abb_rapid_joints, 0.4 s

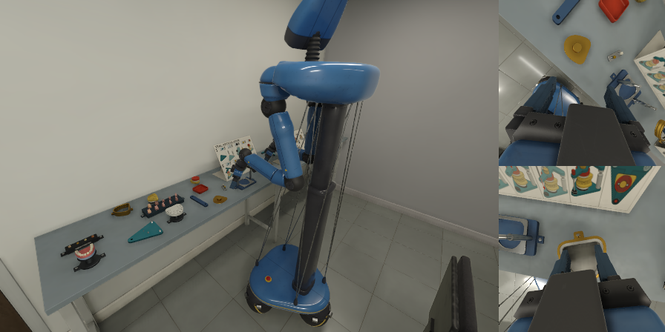R joints 12 -8 112 13 -82 -31, 464 -249 965, 40 14 -91, 33 -95 0, 48. L joints 2 -30 136 0 -81 35, 343 222 1015, 42 1 -91, 54 -81 24, 94. Torso joints 832. Base. Camera -467 978 1622, 61 -68 -41, -74 -67 1
T_ROB_R: MoveAbsJ [12.0,-8.4,111.6,12.5,-81.8,-30.6], vmax, fine, tool0;
T_ROB_R: g_MoveTo 48.0;
T_ROB_L: MoveAbsJ [1.6,-29.7,136.2,0.0,-81.4,34.6], vmax, fine, tool0;
T_ROB_L: g_MoveTo 94.0;
Set_torso [832.1];
Set_base [0.0,0.0,0.0];

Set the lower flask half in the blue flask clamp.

T_ROB_R: MoveAbsJ [-6.4,-6.6,117.9,1.9,-86.4,-5.4], vmax, fine, tool0;
T_ROB_R: g_MoveTo 52.7;
T_ROB_L: MoveAbsJ [1.6,-29.7,136.2,0.1,-81.3,34.6], vmax, fine, tool0;
Set_base [-0.1,0.1,0.0];
